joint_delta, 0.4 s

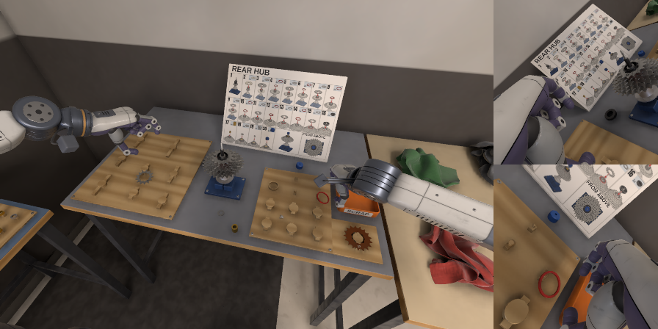R joints 67 43 -85 105 35 -64 62, 590 -140 59, 6 -3 -100, 98 18 6, 27, tips 16 18 106, 16 77 107, 6 43 74, -10 40 66, -22 39 60. L joints 93 90 -100 104 129 -32 -47, 530 389 203, 30 -26 -92, -75 54 -39, 41, tips 15 -8 117, 15 -85 118, 6 -44 74, -10 -40 66, -22 -39 60. Torso joints 710. Base. Head 13 45. Camera 129 18 597, 68 16 -71, 23 -97 0

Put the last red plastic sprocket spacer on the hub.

R500499500499500500499499t500500500i500501500m500500500r500500501l500500500 L488502495475584486380501t500500500i500500500m500500500r500500500l500500500 B500500500
